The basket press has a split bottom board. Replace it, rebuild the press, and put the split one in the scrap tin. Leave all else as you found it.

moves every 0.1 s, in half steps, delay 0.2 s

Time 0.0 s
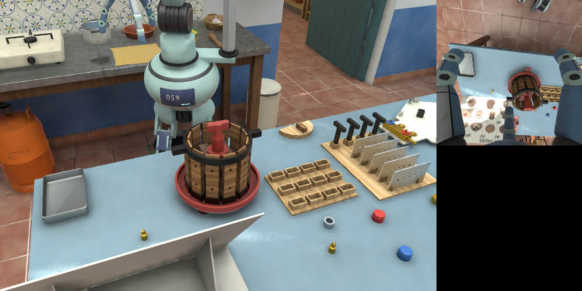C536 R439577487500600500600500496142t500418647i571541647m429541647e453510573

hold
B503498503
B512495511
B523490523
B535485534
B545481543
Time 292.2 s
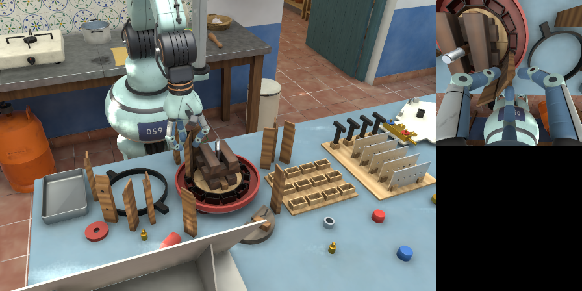C536 R477634436503600500401503515031t500476646i520512646m480512646e450515500

R457488596502454500500
R453516607501452498500
R458534593501456498500
R472542561502466500500
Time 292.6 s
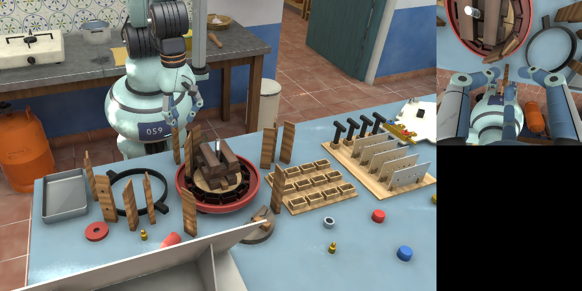C536 R471621448503600500400503491033t500476646i522512646m479512647e443509516

R486540533502476500500
R495524512502488500500
R499506502500496500500
hold
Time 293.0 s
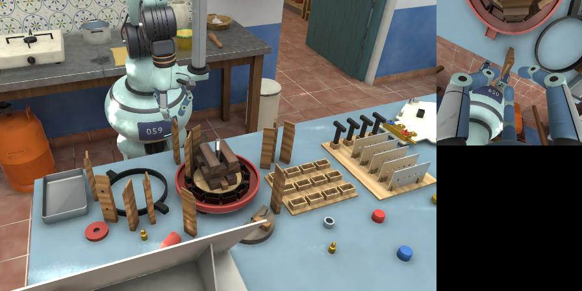C536 R465629463505600502406505465033t500476646i522512646m479512647e441508523

hold
R500522500
R500546500
R500556498
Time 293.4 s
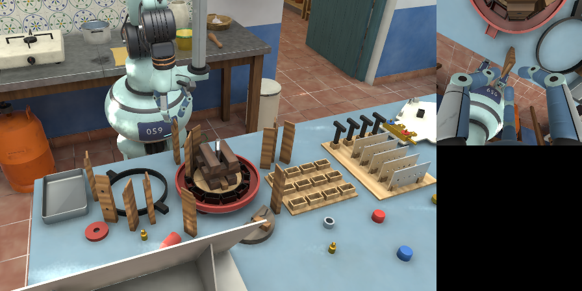C536 R465629463505600502407505464033t500476646i522512646m479512647e441508523

R500556500
R500554500
R500548500t500504500i496498500m505498500
R500528500
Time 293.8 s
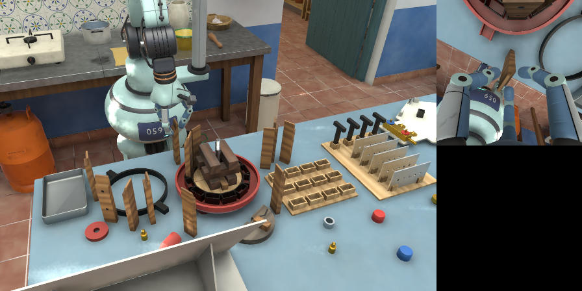C536 R464640463505600502407505464033t500476646i522512646m479512647e444510513

Rt500504500i496498500m505497500
Rt500504500i496498500m505497500
Rt500504500i496498500m505497500
Rt500504500i496498500m505497500
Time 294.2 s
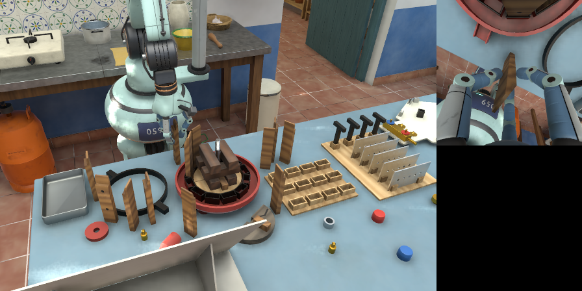C536 R464647463505600502407505464025t500479646i518510646m483510647e446512507

Rt500499500i496497500m500499499
Ri496497500
R500496500i495497500
R500482500i495497500
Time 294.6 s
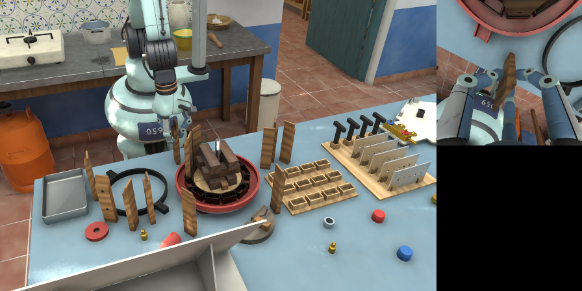C536 R464647463505600502407505464019t500481647i515509647m487509647e446512507

R497464497t500507497i493495496m507496497
R479452481500500502500t500520490i479487484m522487486
R462450458t500531481i469481470m534480472
R456458425t500533478i469479468m531480471
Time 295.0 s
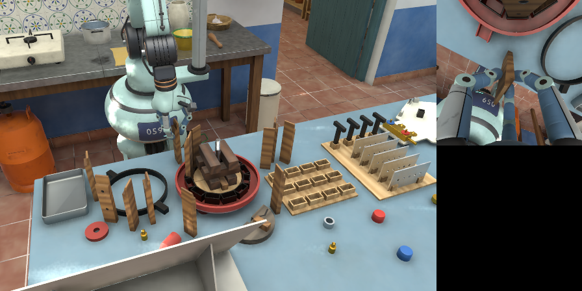C536 R464643463505600502407505464017t500480647i510507647m486508646e445510511

R464470400499500502500i470479469m529481471
R487474386t500531480
R516476384i471479469
R545476393499500502500
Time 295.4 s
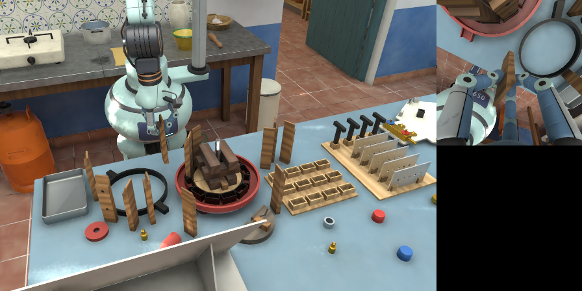C536 R456634448504600501407504464007t500483645i504507643m494506643e443511509

R567480415
R579492453499500502500
R576506491
R558516510
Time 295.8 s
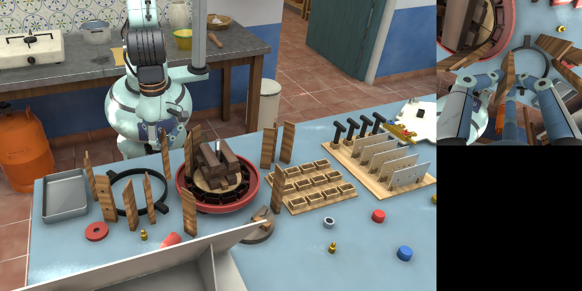C536 R462629427503600502407503464006t500483645i504507643m494507643e447517495

R538522513
R518516508
hold
hold
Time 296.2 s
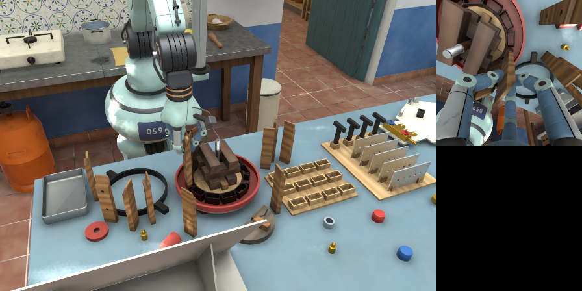C536 R476631425501600501407502464006t500483645i504507643m494507643e452519491

hold
R500502500
R500506500502498500500
R498510499502496500500
R498512499502496501500
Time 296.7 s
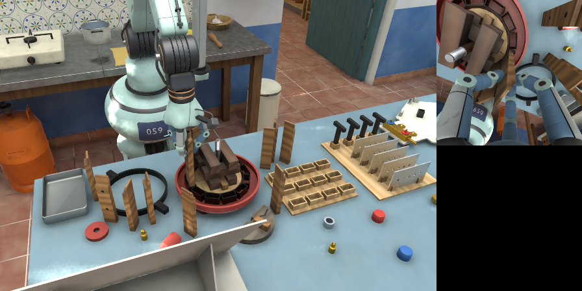C536 R478633425502600501407502464007t500483645i504507643m494507643e452519491

R500512500
R500512500
R500512500
R500510500
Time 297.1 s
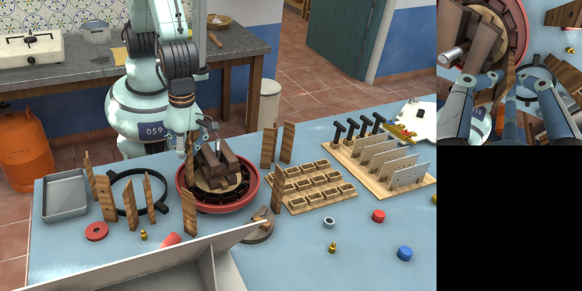C536 R478635425501600503408502461006t500483645i504507643m494507643e453521489

R500510500
R500508500
hold
hold
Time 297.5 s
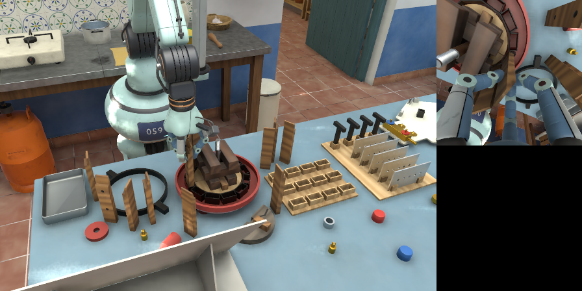C536 R478637425501600503408502461006t500483645i504507643m494507643e453521488

Rt500521489i479485482m521486483
Rt500505498i494496497m505496497
R500500500t500498500i501501500m499501500
Rt500497500i503502500m497502500
Rt500494499i508504500m493504500
Rt500493501i512504502m491504502
Rt500493501i512503502m490503503
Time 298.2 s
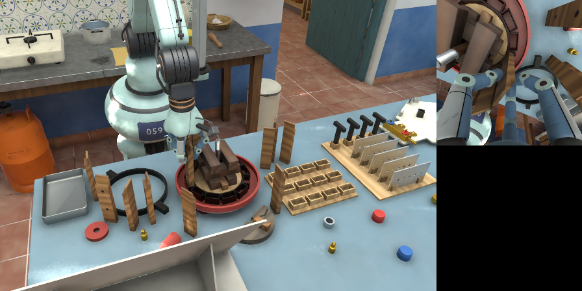C536 R478638425501600503408502461012t500480646i506508644m492508643e453521488

Rt500499501i509502502m492502503
R500492500i506501502
R500466500i503501501m497501501
R500440500i503501500m498501500
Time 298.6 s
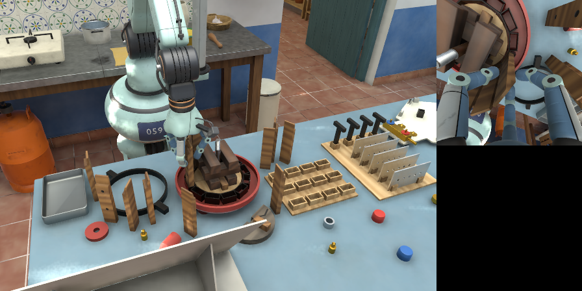C536 R478638425501600503408502461029t500473646i516511645m483511645e453521488

R498418500i502500500
R487420489500500498500i501500500
R454460456500502498500
R423506427501502498500
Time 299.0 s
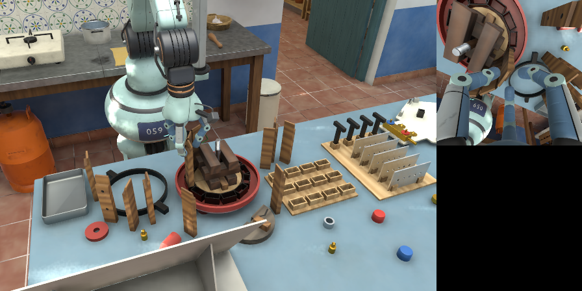C536 R478628425501600502408502461033t500475646i521512646m480512646e451518494

R412536415501502498500
R418544424500502498500
R438536446498502499500
R460524465
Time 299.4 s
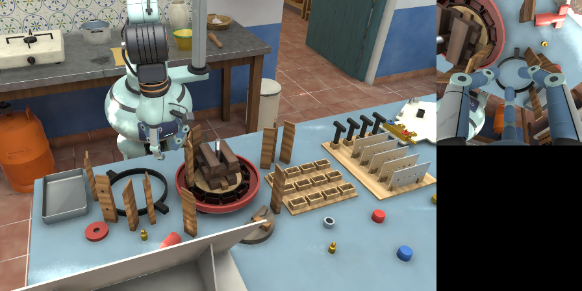C536 R464624412504600503407505463033t500475646i522512646m479513646e447521486

R481514482
hold
hold
hold
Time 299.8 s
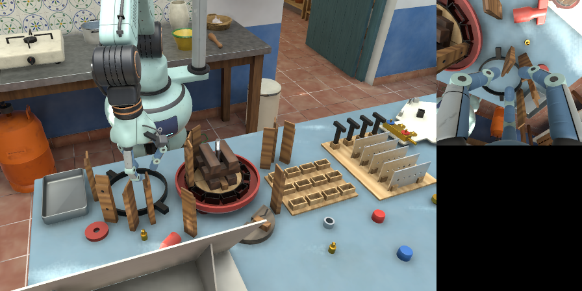C536 R454629403505600502407505464033t500475646i522512646m479513646e444526479

R500520500
R500540500
R502548500
R502548500
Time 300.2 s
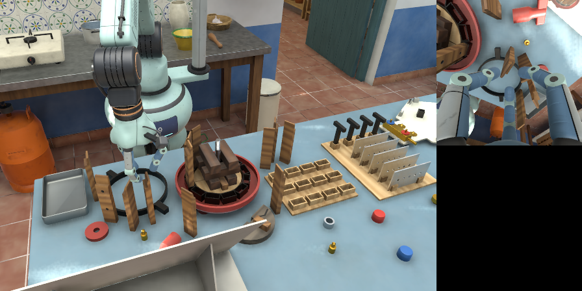C536 R454631403504600502407505464033t500475646i522512646m479513646e445527478

R500548500
R500542500500502500500t500504500i496498500m503498500
R500524500
R500506500t500504500i496498500
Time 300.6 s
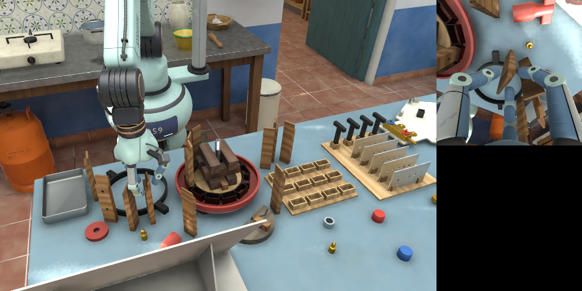C536 R454642403504600502407505464033t500475646i522512646m479513646e445530474

Rt500504500i496498500m503498500
Rt500504500i496498500m503498500
Rt500504500i496498500m503498500
Rt500502500i496497500m503498500
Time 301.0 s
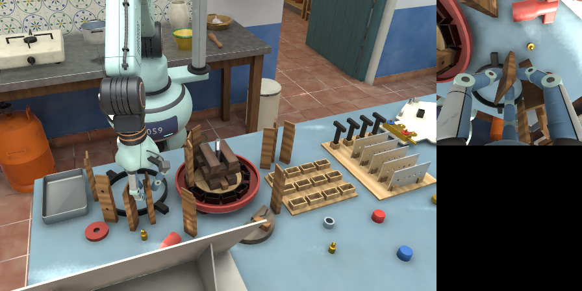C536 R454645403504600502407505464025t500480646i517510647m482511646e445531473

Rt500505498i493495497m506496497
Rt500518490i479487485m522487486
Rt500529481i468480471m533480472
Rt500533477i469479469m531479471
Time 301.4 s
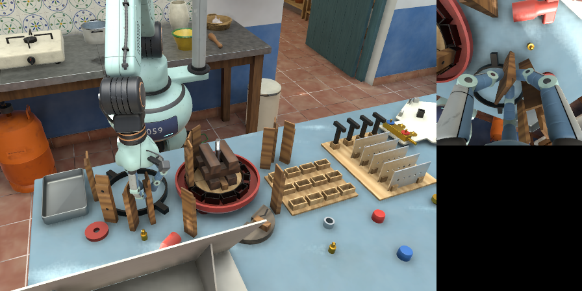C536 R454645403504600502407505464020t500482647i514509647m484510647e445531473

Ri472479472m527480474
R500498500t500531479
R500480500500496500500
R507460502500490500500i473479472
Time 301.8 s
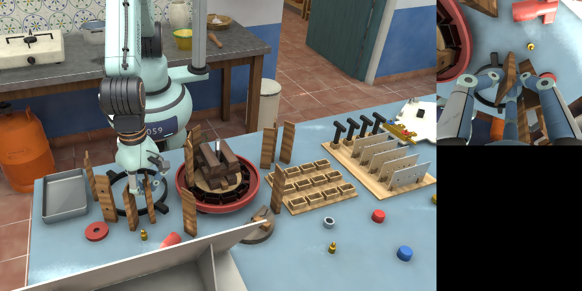C536 R454645403504600502407505464007t500484645i505508642m495508642e445531473

R529446507498474500500
R557442512499456502500
R586442519499446502500
R602450527499444502500
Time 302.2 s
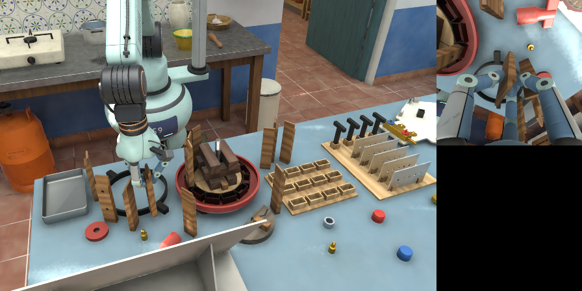C536 R457637404504600502411504455007t500484645i505508642m495508642e446528476

R594468538500458502500
R574490545500476500500
R550512543500488500500
R531522533
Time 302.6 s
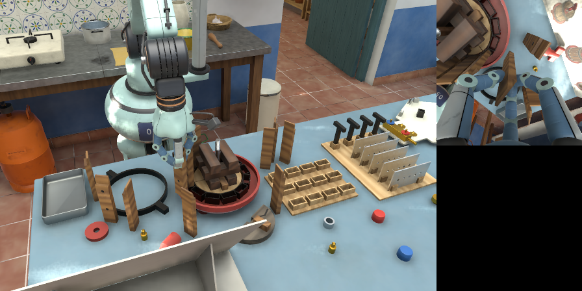C536 R476627409501600502433502426007t500484645i505508642m495508642e453525483

R515516517
hold
R500500500
hold
